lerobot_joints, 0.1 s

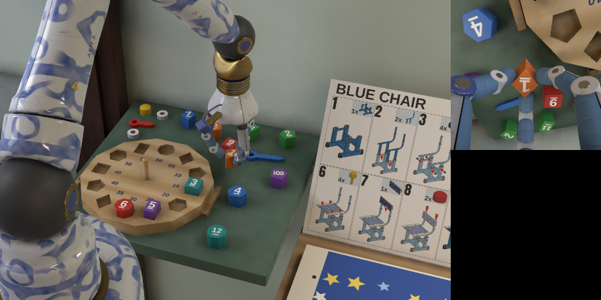R joints -7 44 -30 101 31 43 -81, 520 -127 59, 1 1 -100, 75 67 1, 26, tips 0 -22 146, 18 10 146, -19 11 147. Torso joints 542. Base. Camera -544 -453 935, 75 24 -62, 30 -95 0
{"j1.pos": -6.6, "j2.pos": 43.6, "j3.pos": -29.9, "j4.pos": 101.3, "j5.pos": 30.9, "j6.pos": 43.0, "j7.pos": -81.2, "grip.pos": 19, "thumb_x.pos": 0.0, "thumb_y.pos": -21.8, "thumb_z.pos": 146.4, "index_x.pos": 17.6, "index_y.pos": 9.9, "index_z.pos": 146.4, "middle_x.pos": -18.7, "middle_y.pos": 10.7, "middle_z.pos": 146.6, "t1.pos": 541.7, "forward.pos": 0.0, "left.pos": 0.0, "turn_left.pos": 0.0}

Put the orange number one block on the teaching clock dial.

{"j1.pos": -12.1, "j2.pos": 41.1, "j3.pos": -28.8, "j4.pos": 103.9, "j5.pos": 29.0, "j6.pos": 42.0, "j7.pos": -83.9, "grip.pos": 8, "thumb_x.pos": 0.0, "thumb_y.pos": -18.0, "thumb_z.pos": 145.0, "index_x.pos": 11.9, "index_y.pos": 7.2, "index_z.pos": 143.7, "middle_x.pos": -13.3, "middle_y.pos": 7.9, "middle_z.pos": 144.3, "t1.pos": 540.9, "forward.pos": -0.2, "left.pos": 0.0, "turn_left.pos": 0.0}
